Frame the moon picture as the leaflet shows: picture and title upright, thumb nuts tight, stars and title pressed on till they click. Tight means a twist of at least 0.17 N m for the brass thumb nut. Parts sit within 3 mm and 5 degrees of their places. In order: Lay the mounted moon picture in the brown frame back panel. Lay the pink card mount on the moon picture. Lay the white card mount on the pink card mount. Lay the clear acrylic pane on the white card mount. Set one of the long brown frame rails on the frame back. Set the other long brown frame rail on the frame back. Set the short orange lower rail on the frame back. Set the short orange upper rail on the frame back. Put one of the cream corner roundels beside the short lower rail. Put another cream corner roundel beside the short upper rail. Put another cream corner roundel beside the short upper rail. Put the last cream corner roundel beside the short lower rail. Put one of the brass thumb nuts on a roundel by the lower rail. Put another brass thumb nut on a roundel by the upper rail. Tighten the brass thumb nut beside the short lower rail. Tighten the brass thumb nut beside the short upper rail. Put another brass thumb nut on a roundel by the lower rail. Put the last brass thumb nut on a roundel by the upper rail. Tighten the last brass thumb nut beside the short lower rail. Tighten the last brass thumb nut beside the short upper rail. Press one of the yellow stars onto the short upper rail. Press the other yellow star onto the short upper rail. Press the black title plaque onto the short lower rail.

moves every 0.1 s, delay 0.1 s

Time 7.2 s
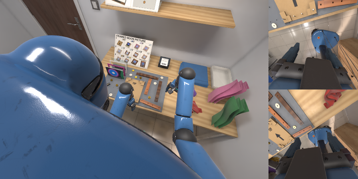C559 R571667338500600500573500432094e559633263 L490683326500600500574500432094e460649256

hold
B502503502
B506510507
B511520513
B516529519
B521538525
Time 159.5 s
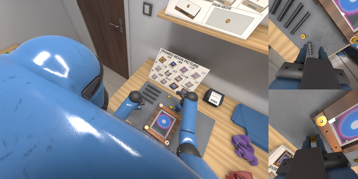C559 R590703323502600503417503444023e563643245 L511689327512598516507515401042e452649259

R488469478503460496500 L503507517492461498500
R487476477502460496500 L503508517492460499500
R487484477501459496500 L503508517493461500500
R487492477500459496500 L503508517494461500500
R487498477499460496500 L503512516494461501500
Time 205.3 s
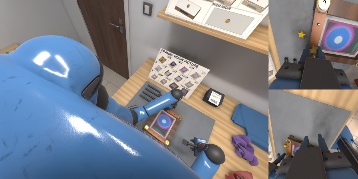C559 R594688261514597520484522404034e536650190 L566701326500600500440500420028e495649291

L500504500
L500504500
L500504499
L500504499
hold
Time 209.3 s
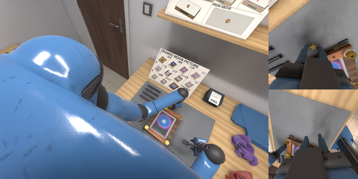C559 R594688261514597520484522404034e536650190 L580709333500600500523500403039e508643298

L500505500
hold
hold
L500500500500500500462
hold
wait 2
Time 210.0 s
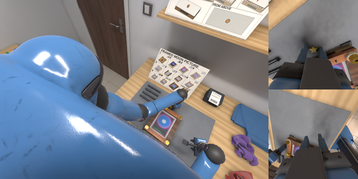C559 R594688261514597520484522404034e536650190 L580712333500600500523500403039e509642298

hold
hold
L499498500
L499492500
L500484499500502500500
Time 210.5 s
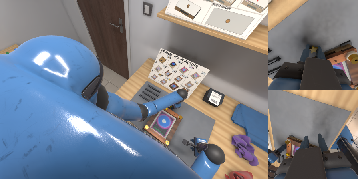C559 R594688261514597520484522404034e536650190 L580711333500600500523500403028e508642298

L501474495500507500500
L501467491500512500500
L502469485500520500500
L503476479500528501500
L503486476500533501500
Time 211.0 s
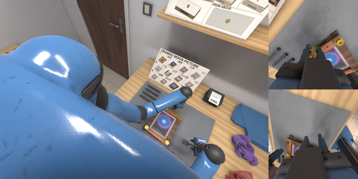C559 R594688261514597520484522404034e536650190 L581697328501600500498500400028e507644296

L503495475499534500500
L503504476499533500500
L503509479500529500500
L502513487500518500500
L501513494500508500500
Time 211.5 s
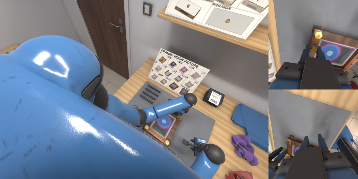C559 R594688261514597520484522404034e536650190 L582697315500600500443500418028e506645291

L500508498
L500503499
hold
hold
hold
L500499501500501500500
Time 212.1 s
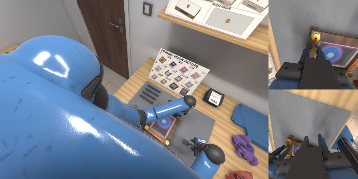C559 R594688261514597520484522404034e536650190 L582700314500600500440500420028e506645291

L499500501
L499501501
L499503500
L500505500
L500506500
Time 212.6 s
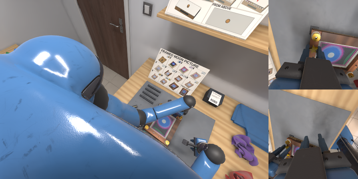C559 R594688261514597520484522404034e536650190 L582701315500600500439500420028e506645291

L500505500
L500505500
L500504500
hold
hold
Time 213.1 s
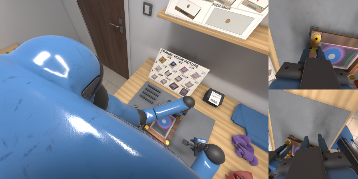C559 R595688261515597520484522404034e536650190 L583703315500600500439500420028e506645291

hold
L501500500
hold
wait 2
L500500500
hold
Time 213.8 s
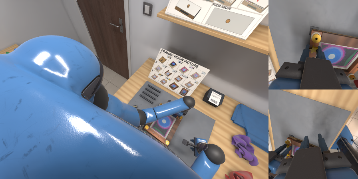C559 R595688261515597520484522404034e536650190 L582703315500600500439500420028e506645291

hold
hold
L500500500500500500514
L500500500500500500510
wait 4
L500498500
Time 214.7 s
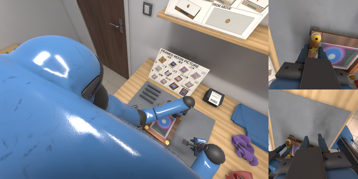C559 R594688261514597520484522404034e535650190 L582703315500600500439500420038e506645291

L498491500
L492484501500498500500
L476480505500493500500
L461480509500487500500
L450484511500484500500
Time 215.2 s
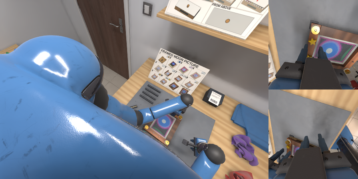C559 R594688261514597520484522404034e535650190 L575696316500600500446500416038e501647290

L446488512500483500500
L445493512500482501500
L445497512500482501500
L444499512500482501500
L444500512500482501500
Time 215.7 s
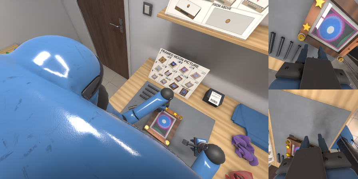C559 R594688261514597520484522404034e536650190 L546691323501600500476500403038e480652285

L444501512500482501500
L444503512500482500500
L445508512500482500500
L447514511500483501500
L452521511501484501500
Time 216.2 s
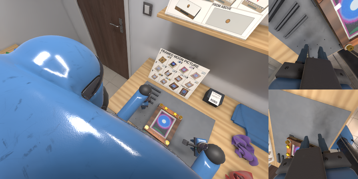C559 R595688261514597520484522404034e536650190 L516694329501600499509499400038e464652273

L458524509501486501500
L469519507500490501500
L480513505500494501500
L490507502
hold
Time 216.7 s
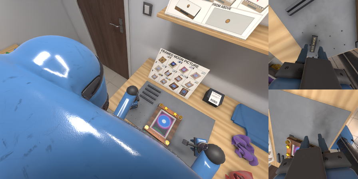C559 R594688261514597520484522404034e536650190 L499703333500600499528499404038e461651263

L500500500
hold
hold
L500504502496500498494
L501509503492500497500
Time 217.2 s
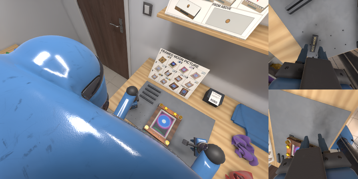C559 R594688261514597520484522404034e536650190 L498704333500600499528499404038e461651262

L500513502
L500513501498500500504
L500511499
L500507499
L500505499
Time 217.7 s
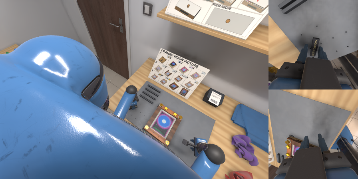C559 R594688261514597520484522404034e536650190 L499710333502600492528491404038e464652265

L500504500
L500504501502500500500
L499503503504500501500
L498501504505500502500
L498501506506500502500
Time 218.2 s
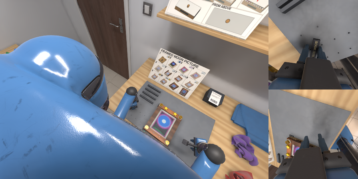C559 R594688261514597520484522404034e535650190 L498712334501600495528495404032e463651265

L498501506505500501500
hold
L499501506
hold
L499501506502500500467
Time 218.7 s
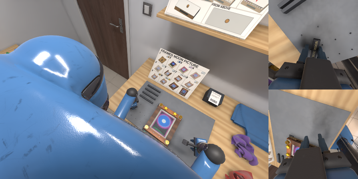C559 R594688261514597520484522404034e535650191 L498712334500600499528499404033e462651264

hold
hold
hold
hold
hold
L498501508
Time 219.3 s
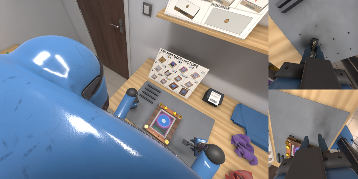C559 R594688261514597520484522404034e535650191 L498712335501600499528499404021e462651265

L498494508502500501500
L499485506502501501500
L506475497503505501500
L515472480501510500500
L522472469500514500500
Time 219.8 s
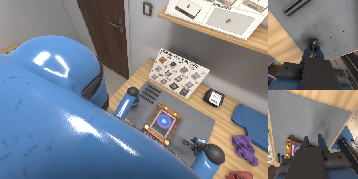C559 R595688260515597520484522404034e536650189 L501704332500600501523501403021e461651262

L526475464499516500500
L529483461499517500500
L530491460499518499500
L530496459499519499500
L531498459499519500500
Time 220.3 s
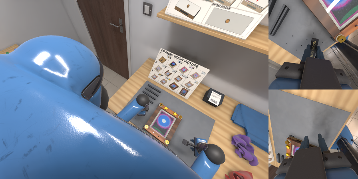C559 R594688261514597520484522404034e536650190 L515695312500600501492501400021e452650265

L531499458499519500500
L531500457498519500500
L531501458498519500500
L531502459499519499500
L529505461499518499500
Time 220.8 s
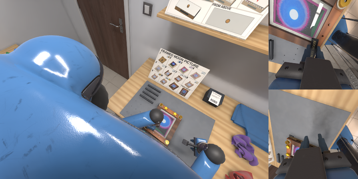C559 R594688261515597520484522404034e536650190 L532694289500600501457501410021e454651277

L525509466499516500500
L516512478499510500500
L508513490499504500500
L503508497
hold
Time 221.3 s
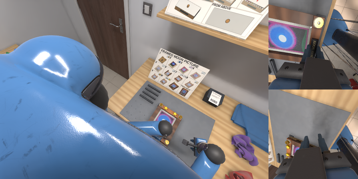C559 R594688261514597520484522404034e535650190 L541700277500600500440500420021e462652280

hold
hold
L500500499500501500500
hold
L500500500
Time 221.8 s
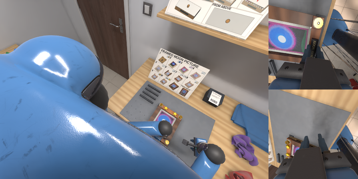C559 R594688261514597520484522404034e536650190 L541700277500600500440500420021e462652280

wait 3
L501500501
L501502501
L500504501
L499505500
L499505500
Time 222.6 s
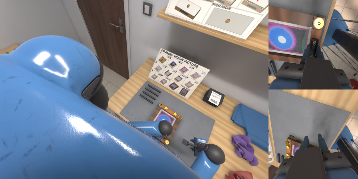C559 R594688261514597520484522404034e536650190 L541701277500600500440500420021e462653280

L500505500
L500500500
hold
L500500500
hold
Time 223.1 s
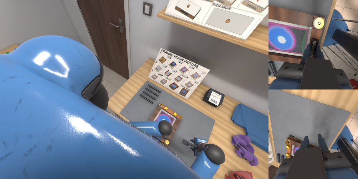C559 R594688261514597520484522404034e536650190 L542701277500600500440500420021e462653280

hold
hold
L499498500500501500500
L498497501
hold
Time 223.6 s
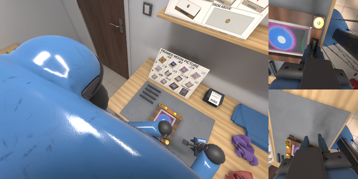C559 R594688261514597520484522404034e536650190 L541701277500600500439500421021e462652280

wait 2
L500500500
L500502500
L500503500
L500504500
L500504500
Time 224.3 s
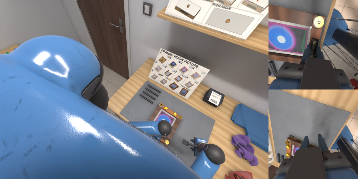C559 R594688261514597520484522404034e536650190 L541702277500600500439500421021e461652280

L500504500
L500503500
hold
hold
L500500500500500500500
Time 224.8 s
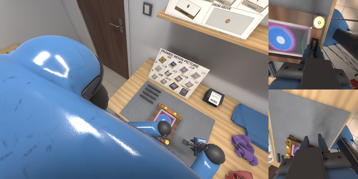C559 R595688261515597520484522404034e536650190 L541703278501600501439501421021e461652280

hold
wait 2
L500500500499500500514
L500500500499500500510
hold
hold
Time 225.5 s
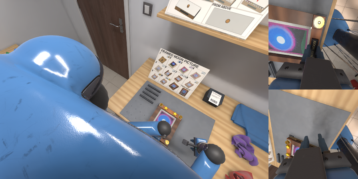C559 R594688261514597520484522404034e536650190 L541703277501600500439501421028e461652280

hold
hold
L500497500500500501500
L499490501
L497482505500497500500
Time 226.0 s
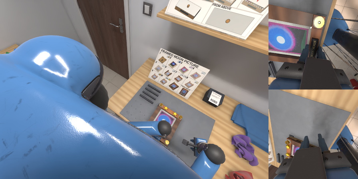C559 R594688261515597520484522404034e536650190 L541702278500600500439500421031e461652280

L490475514501491499500
L482471523502486498500
L476472531503482497500
L472478536504479497500
L470487539504477496500
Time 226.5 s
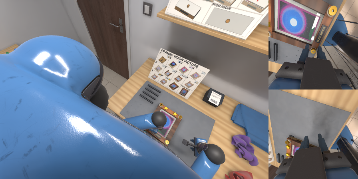C559 R594688261514597520484522404034e536650190 L533688289504600503459505409031e455652278

L469494541504476495500
L469497543504476495500
L469499543503476495500
L469500543503476494500
L469502541503476494500
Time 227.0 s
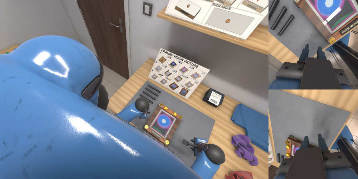C559 R595688261514597520484522404034e536650190 L516685312510599511504511401031e445648265

L471504538503478494500
L475506533503481495500
L482506524502486497500
L489504515501492498500
L495502507501496499500
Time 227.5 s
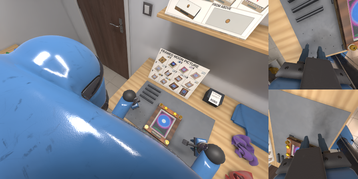C559 R594688261514597520484522404034e536650190 L503687329514597518538512408031e452647252

hold
L500500500
hold
hold
hold
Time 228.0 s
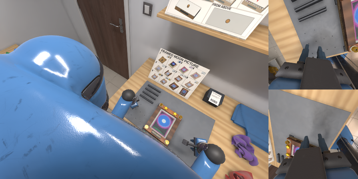C559 R594688261514597520484522404034e536650190 L502688330514597519540512409031e453647251

hold
hold
hold
hold
hold
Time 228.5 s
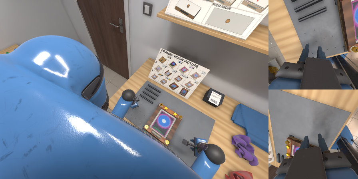C559 R594688261514597520484522404034e536650190 L502688330514597519540512409031e453647251

done
